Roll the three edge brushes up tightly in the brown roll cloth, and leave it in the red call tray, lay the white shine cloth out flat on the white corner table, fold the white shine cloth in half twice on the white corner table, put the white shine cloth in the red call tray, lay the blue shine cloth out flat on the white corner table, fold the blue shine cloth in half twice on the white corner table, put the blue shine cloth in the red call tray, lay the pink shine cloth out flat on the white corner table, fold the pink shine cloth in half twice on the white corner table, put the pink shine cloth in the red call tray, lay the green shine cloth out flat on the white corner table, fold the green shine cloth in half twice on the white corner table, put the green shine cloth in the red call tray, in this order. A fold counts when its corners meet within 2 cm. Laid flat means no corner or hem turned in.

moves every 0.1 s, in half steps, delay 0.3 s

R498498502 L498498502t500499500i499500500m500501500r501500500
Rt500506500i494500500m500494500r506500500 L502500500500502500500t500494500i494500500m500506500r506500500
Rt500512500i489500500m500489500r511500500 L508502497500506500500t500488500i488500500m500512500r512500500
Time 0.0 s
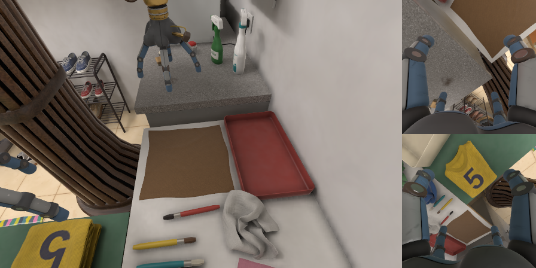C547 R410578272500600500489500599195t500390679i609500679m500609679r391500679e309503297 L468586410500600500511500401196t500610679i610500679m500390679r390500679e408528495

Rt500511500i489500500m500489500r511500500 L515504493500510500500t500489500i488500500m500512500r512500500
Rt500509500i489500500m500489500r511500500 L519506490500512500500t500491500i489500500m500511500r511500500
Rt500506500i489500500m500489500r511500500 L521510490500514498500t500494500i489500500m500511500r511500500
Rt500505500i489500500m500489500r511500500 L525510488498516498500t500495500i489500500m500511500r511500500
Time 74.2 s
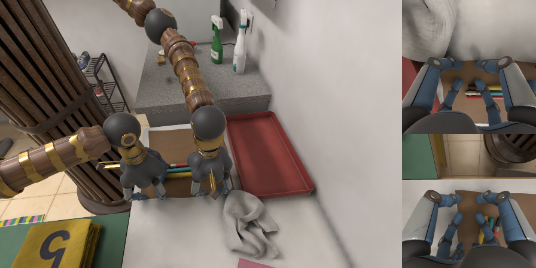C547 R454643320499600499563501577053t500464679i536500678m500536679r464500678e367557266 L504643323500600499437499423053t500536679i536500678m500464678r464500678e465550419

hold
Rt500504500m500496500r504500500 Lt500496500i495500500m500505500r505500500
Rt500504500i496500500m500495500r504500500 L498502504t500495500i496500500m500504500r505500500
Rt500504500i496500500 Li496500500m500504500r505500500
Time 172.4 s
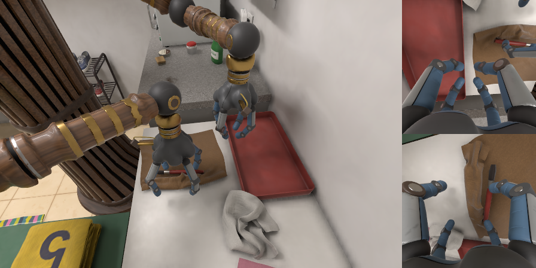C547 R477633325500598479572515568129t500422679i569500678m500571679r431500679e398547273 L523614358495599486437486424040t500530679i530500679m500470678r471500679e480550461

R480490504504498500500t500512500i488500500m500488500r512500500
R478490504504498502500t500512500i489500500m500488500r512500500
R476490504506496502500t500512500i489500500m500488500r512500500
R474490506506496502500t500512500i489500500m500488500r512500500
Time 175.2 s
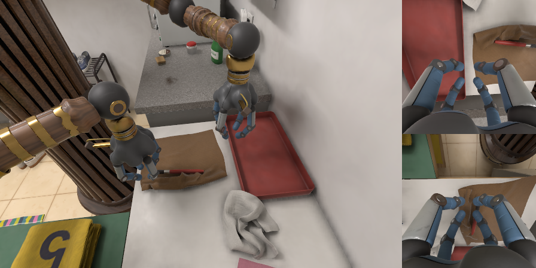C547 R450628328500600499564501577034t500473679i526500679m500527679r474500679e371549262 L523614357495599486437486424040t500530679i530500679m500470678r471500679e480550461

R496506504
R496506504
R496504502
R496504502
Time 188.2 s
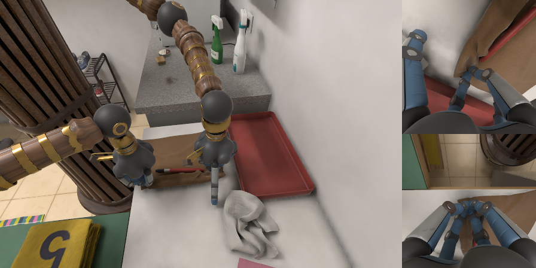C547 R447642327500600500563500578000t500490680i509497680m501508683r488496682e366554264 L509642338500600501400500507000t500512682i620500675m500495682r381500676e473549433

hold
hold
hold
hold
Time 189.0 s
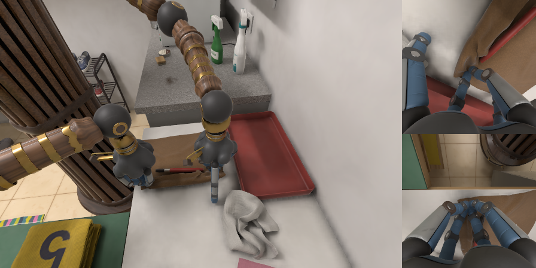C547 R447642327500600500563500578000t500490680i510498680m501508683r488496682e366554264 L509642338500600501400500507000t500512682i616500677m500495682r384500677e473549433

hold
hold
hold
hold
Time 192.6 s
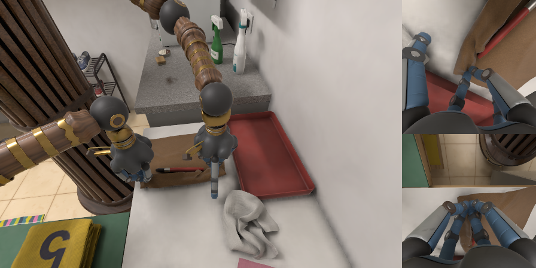C547 R447637329500600500563500578000t500490680i510498680m501508683r488496682e367552263 L509637340500600501400500507000t500512682i616500677m500495682r384500677e475548437

hold
hold
hold
hold
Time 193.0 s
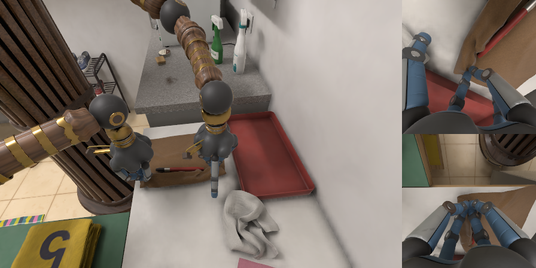C547 R446636329500600500563500578000t500490680i510498680m501508683r488496682e368552263 L509636340500600501400500507000t500512682i616500677m500495682r384500677e475548437

hold
hold
hold
hold
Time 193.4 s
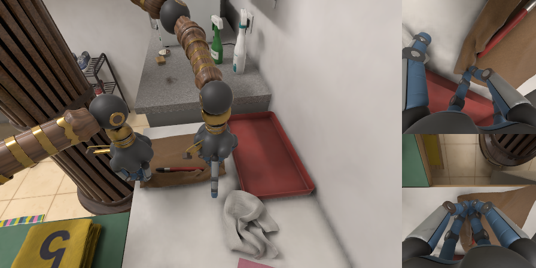C547 R446636329500600500563500578000t500490680i510498680m501508683r488496682e368552263 L509636340500600501400500507000t500512682i616500677m500495682r384500677e475548437

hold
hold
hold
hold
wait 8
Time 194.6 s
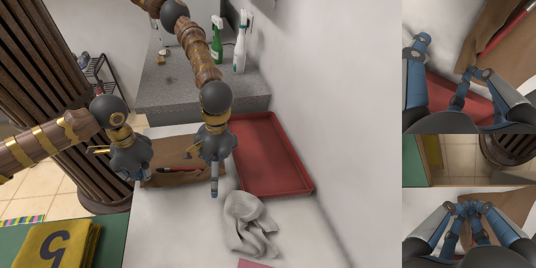C547 R446636329500600500563500578000t500490680i510498680m501508683r488496681e368552263 L509636340500600501400500507000t500512682i616500677m500495682r384500677e475548437

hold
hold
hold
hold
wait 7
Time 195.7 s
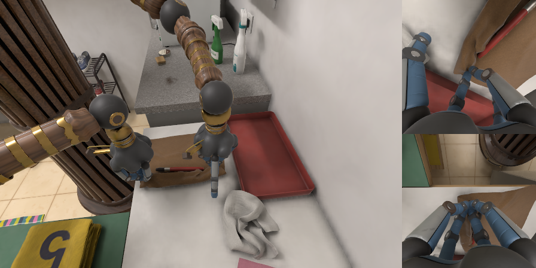C547 R446636329500600500563500578000t500490680i510498680m501508683r488496681e368552263 L509636340500600501400500507000t500512682i616500677m500495682r384500677e475548437

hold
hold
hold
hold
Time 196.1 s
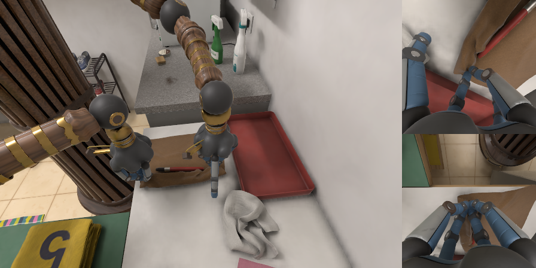C547 R446636329500600500563500578000t500490680i510498680m501508683r488496681e368552263 L509636340500600501400500507000t500512682i616500677m500495682r384500677e475548437

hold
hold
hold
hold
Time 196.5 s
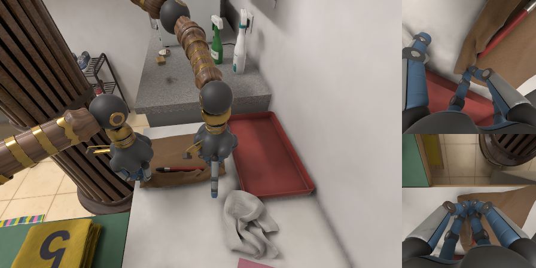C547 R446636329500600500563500578000t500490680i510498680m501508683r488496681e368552263 L509636340500600501400500507000t500512682i616500677m500495682r384500677e475548437

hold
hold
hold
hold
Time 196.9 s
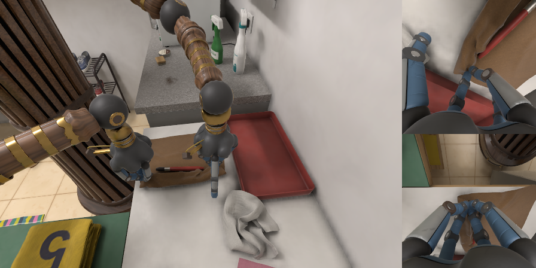C547 R446636329500600500563500578000t500490680i510498680m501508683r488496681e368552263 L509636340500600501400500507000t500512682i616500677m500495682r384500677e475548437

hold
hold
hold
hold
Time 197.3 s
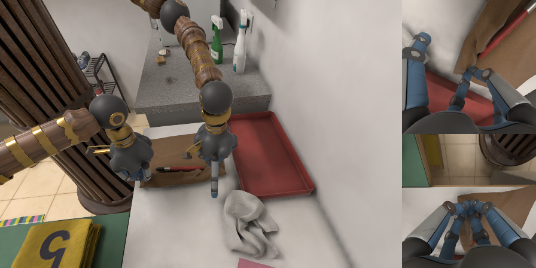C547 R446636329500600500563500578000t500490680i510498680m501508683r488496681e368552263 L509636340500600501400500507000t500512682i616500677m500495682r384500677e475548437

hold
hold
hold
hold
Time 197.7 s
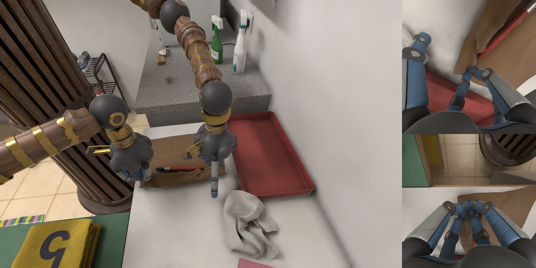C547 R446636329500600500563500578000t500490680i510498680m501508683r488496681e368552263 L509636340500600501400500507000t500512682i616500677m500495682r384500677e475548437

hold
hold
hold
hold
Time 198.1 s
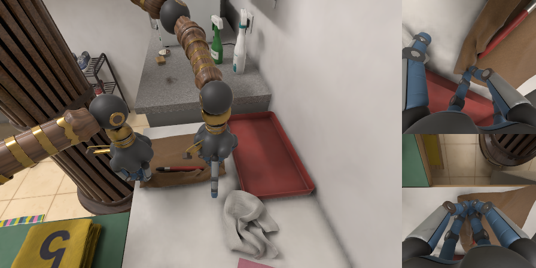C547 R446636329500600500563500578000t500490680i510498680m501508683r488496681e368552263 L509636340500600501400500507000t500512682i616500677m500495682r384500677e475548437

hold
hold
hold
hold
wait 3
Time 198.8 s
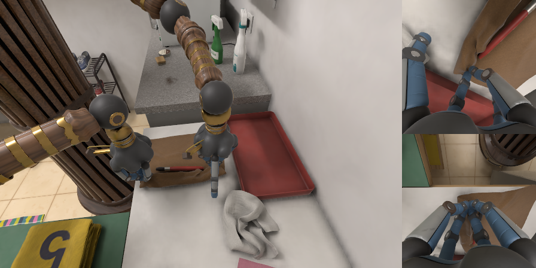C547 R446636329500600500563500578000t500490680i510498680m501508683r488496681e368552263 L509636340500600501400500507000t500512682i616500677m500495682r384500677e475548437

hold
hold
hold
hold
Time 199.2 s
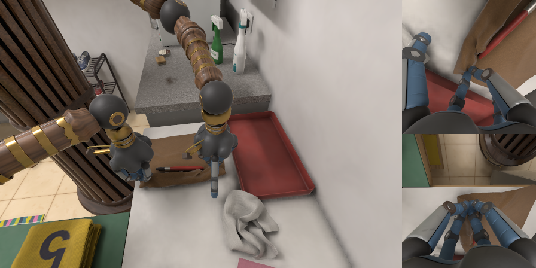C547 R446636329500600500563500578000t500490680i510498680m501508683r488496681e368552263 L509636340500600501400500507000t500512682i616500677m500495682r384500677e475548437

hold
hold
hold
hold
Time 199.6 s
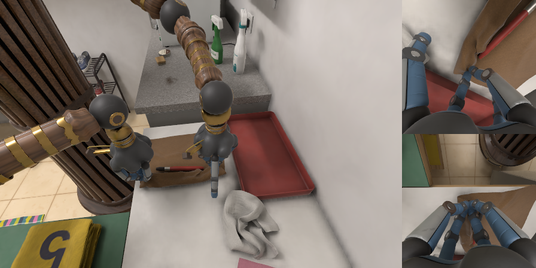C547 R446636329500600500563500578000t500490680i510498680m501508683r488496681e368552263 L509636340500600501400500507000t500512682i616500677m500495682r384500677e475548437

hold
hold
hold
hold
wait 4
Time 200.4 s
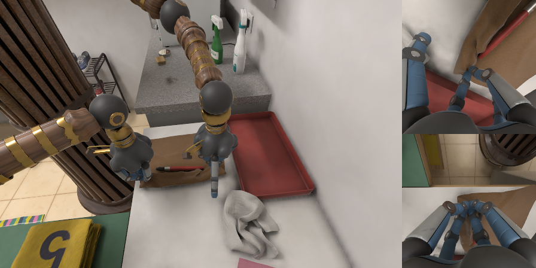C547 R446636329500600500563500578000t500490680i510498680m501508683r488496681e368552263 L509636340500600501400500507000t500512682i616500677m500495682r384500677e475548437

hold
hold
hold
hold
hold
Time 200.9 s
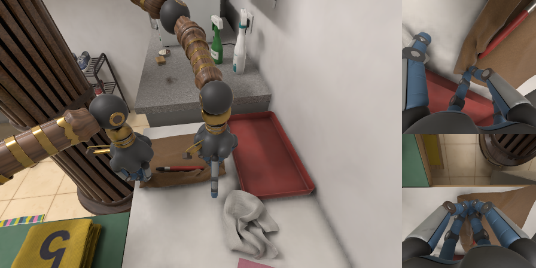C547 R446636329500600500563500578000t500490680i510498680m501508683r488496681e368552263 L509636340500600501400500507000t500512682i616500677m500495682r384500677e475548437

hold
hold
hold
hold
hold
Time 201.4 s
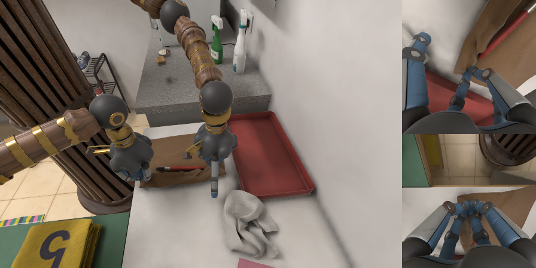C547 R446636329500600500563500578000t500490680i510498680m501508683r488496681e368552263 L509636340500600501400500507000t500512682i616500677m500495682r384500677e475548437

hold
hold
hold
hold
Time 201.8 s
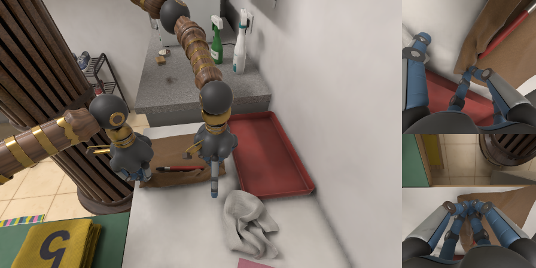C547 R446636329500600500563500578000t500490680i510498680m501508683r488496681e368552263 L509636340500600501400500507000t500512682i616500677m500495682r384500677e475548437

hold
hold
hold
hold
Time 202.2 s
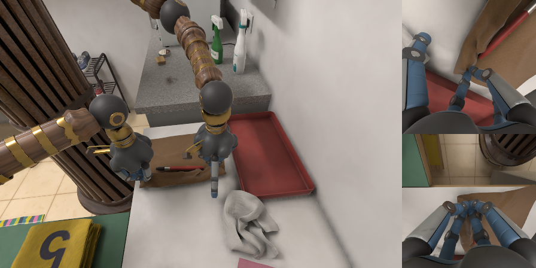C547 R446636329500600500563500578000t500490680i510498680m501508683r488496681e368552263 L509636340500600501400500507000t500512682i616500677m500495682r384500677e475548437

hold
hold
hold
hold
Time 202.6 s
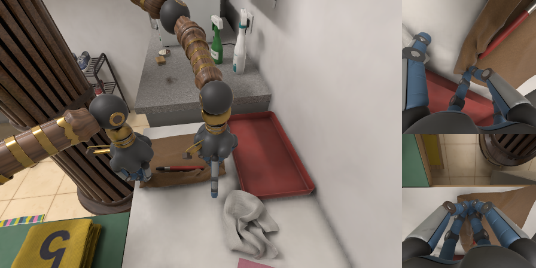C547 R446636329500600500563500578000t500490680i510498680m501508683r488496681e368552263 L509636340500600501400500507000t500512682i616500677m500495682r384500677e475548437

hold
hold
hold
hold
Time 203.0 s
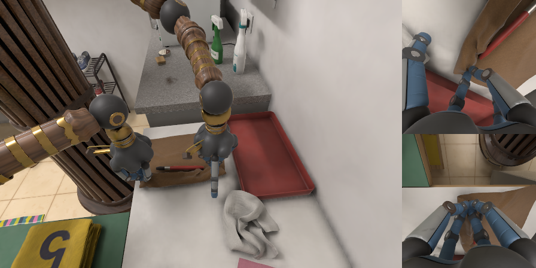C547 R446636329500600500563500578000t500490680i510498680m501508683r488496681e368552263 L509636340500600501400500507000t500512682i616500677m500495682r384500677e475548437

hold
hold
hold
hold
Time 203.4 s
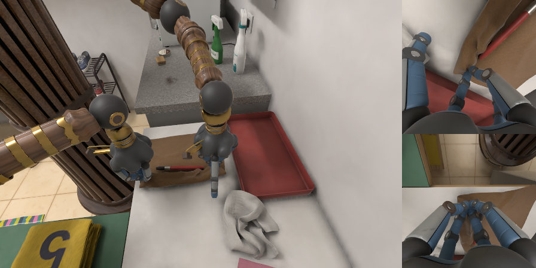C547 R446636329500600500563500578000t500490680i510498680m501508683r488496681e368552263 L509636340500600501400500507000t500512682i616500677m500495682r384500677e475548437

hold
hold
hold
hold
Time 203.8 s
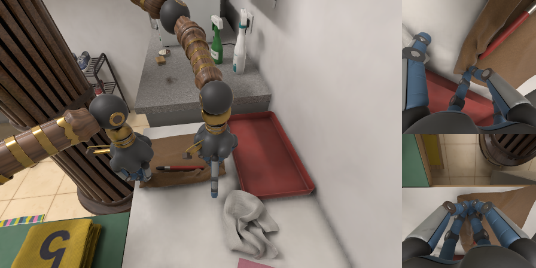C547 R446636329500600500563500578000t500490680i510498680m501508683r488496681e368552263 L509636340500600501400500507000t500512682i616500677m500495682r384500677e475548437

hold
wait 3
R496496504 L500496504
R496494506 L502494506
R495492508 L503490508
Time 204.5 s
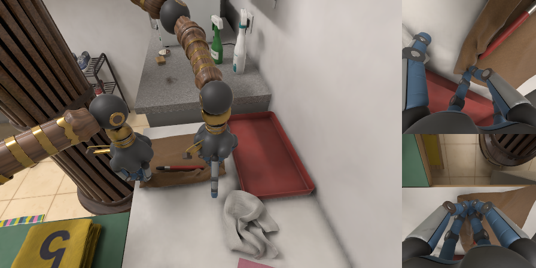C547 R446636329500600500563500578000t500490680i510498680m501508683r488496681e368552263 L509636340500600501400500507000t500512682i616500677m500495682r384500677e475548437

R495492508 L503490510
R495494510 L503490510
R495494510 L501492510
R497496512 L499496512
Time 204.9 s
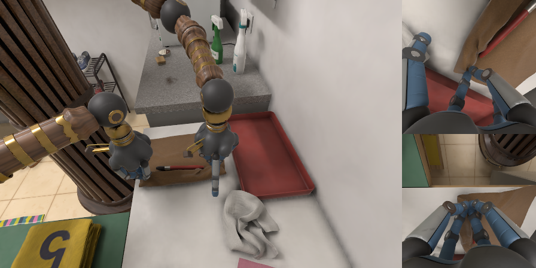C547 R446635330500600500563500578000t500490680i510498680m501508683r488496681e368552262 L510635341500600501400500507000t500512682i616500677m500495682r384500677e476547438

R497498514 L499498514
R497498516 L499498514
R495498518 L497498514e505496508
R495498518 L497500516
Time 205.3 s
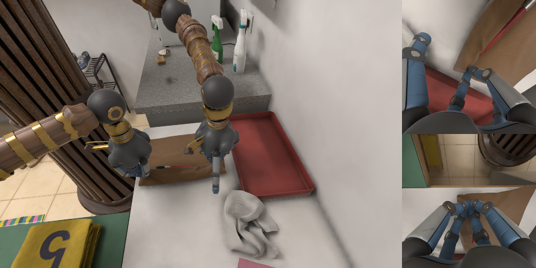C547 R445634332500600500563500578000t500490680i510498680m501508683r488496681e368552263 L510634343500600501400500507000t500512682i616500677m500495682r384500677e476548440

R495498518 L499498516
R497498516 L497498516
R497500514 L497498514
R499500512 L499498512
